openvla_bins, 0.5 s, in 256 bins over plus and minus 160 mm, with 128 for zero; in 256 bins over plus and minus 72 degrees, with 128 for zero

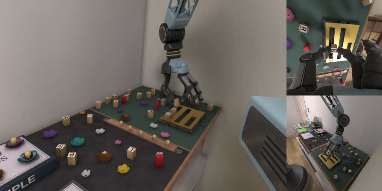R 150 10 835, 12 96 25, 84 3 -54, 13, tips 0 -20 175, 30 95 176, 0 17 177, -30 94 177. Base. Camera 394, 6 -93 -37

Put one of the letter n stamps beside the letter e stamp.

126 142 134 128 129 128 0 128 128 128 128 128 128 128 128 128 128 128 128 128 128 128
